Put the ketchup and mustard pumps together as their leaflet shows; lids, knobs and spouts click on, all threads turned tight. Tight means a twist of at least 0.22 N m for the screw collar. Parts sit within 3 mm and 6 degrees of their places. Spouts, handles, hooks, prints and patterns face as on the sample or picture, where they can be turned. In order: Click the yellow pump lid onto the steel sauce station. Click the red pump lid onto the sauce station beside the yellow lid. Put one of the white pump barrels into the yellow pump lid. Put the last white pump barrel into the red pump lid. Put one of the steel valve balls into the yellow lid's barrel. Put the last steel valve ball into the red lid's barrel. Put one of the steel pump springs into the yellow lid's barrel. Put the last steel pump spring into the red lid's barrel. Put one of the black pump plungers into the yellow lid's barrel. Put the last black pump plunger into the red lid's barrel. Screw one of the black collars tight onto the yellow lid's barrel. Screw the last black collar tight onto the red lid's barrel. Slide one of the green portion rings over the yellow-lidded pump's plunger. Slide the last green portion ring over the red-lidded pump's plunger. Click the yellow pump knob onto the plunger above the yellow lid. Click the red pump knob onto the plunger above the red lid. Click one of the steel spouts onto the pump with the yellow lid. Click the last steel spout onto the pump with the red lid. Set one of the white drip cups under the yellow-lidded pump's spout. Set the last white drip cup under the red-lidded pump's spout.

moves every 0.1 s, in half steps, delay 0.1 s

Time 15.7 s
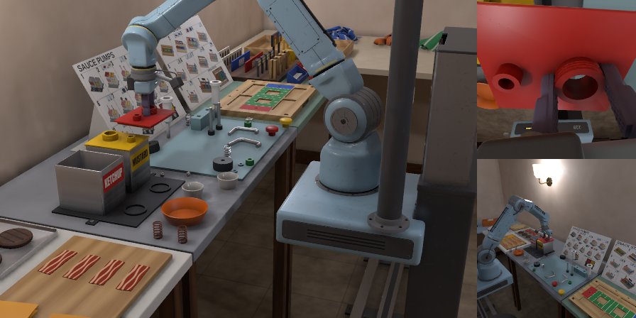C522 R438633643500600501506499600039e509542637

R438486409498402499500
R438490409500402500500
R438490409499402502500e451538484
R440492414499406502500e450542481
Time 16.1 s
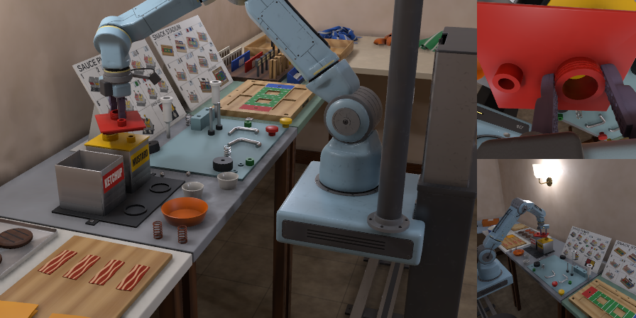C522 R425630623500600501437499578039e500548633

R448502426500418500500e452542476
R459514438500432500500
R468532454500448500500
R478546470500464500500
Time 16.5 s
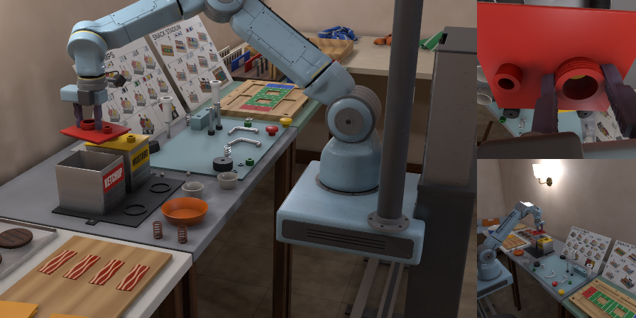C522 R413631606500600501403500526039e489557628

R488546484499480502500
R495538496
R500522500
R502508501500500500500
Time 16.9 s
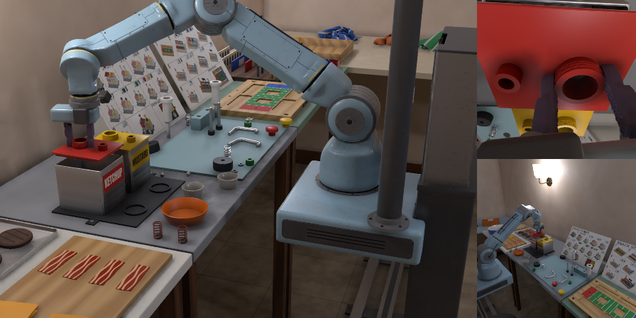C522 R410640602499600500400499508039e485563627

hold
hold
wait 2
R498510499
R497520497
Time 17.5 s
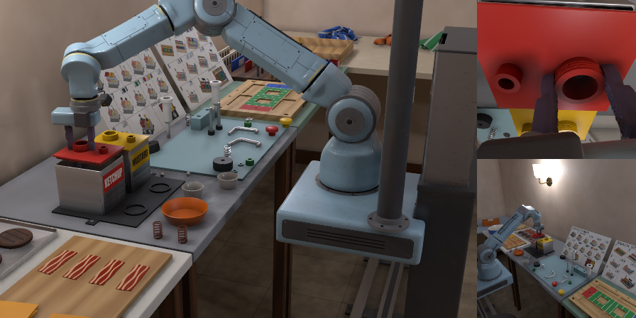C522 R411641602499600500400499508039e484563627

R498524499
R500520500500498500500
R500518500
R500518500
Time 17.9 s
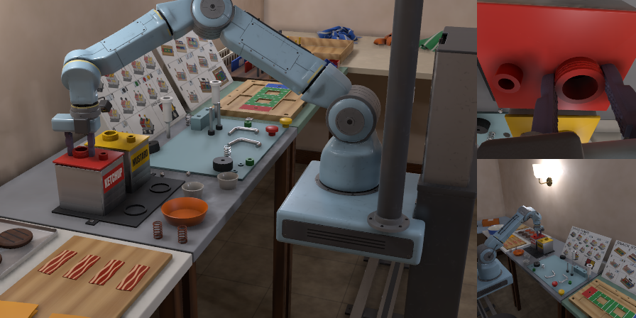C522 R410645602499600500400499508039e483565627

R500524500
R500528500
R500528500
hold
